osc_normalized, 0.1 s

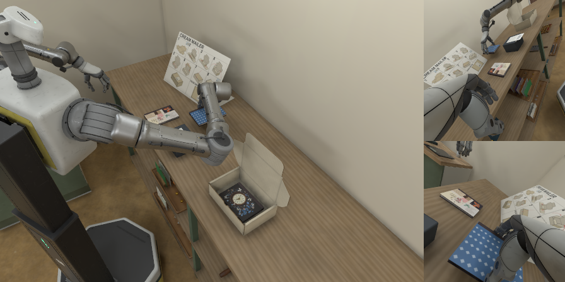R 667 -249 75, 2 4 -100, 51 86 5, 104, tips 9 -11 133, 25 111 135, 7 111 136, -11 111 132. L 494 288 138, 0 0 -100, -49 87 0, 44, tips 14 -21 134, 25 -81 135, 7 -81 135, -11 -81 131. Base. Camera -351 -871 1056, 62 36 -70, 50 -87 -1

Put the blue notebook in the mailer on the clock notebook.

[-0.046, -0.013, 0.100, -0.001, 0.003, -0.014, -0.75, 0.000, 0.000, 0.000, 0.000, 0.000, 0.000, 0.000, 0.000, 0.000, 0.000, 0.000, 0.000, 0.042, -0.131, -0.007, -0.013, -0.005, -0.105, -0.11, 0.000, 0.021, 0.000, 0.000, -0.021, 0.000, 0.000, -0.020, 0.000, 0.000, -0.021, 0.000, 0.000, 0.000, -0.001]
